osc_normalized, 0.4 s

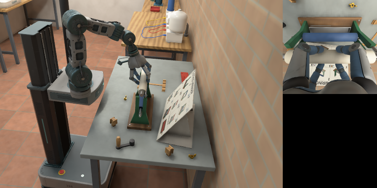R 443 8 998, 36 3 -93, 61 75 26, 58, tips 0 -38 156, 38 0 156, 0 39 157, -39 0 157. Base. Camera 571 -1192 1693, -9 83 -55, 99 15 5

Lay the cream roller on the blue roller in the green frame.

[-0.003, 0.004, -0.148, 0.000, 0.000, 0.000, 0.46, 0.000, 0.000, 0.000, 0.000, 0.000, 0.000, 0.000, 0.000, 0.000, 0.000, 0.000, 0.000, 0.000, 0.000, 0.000]
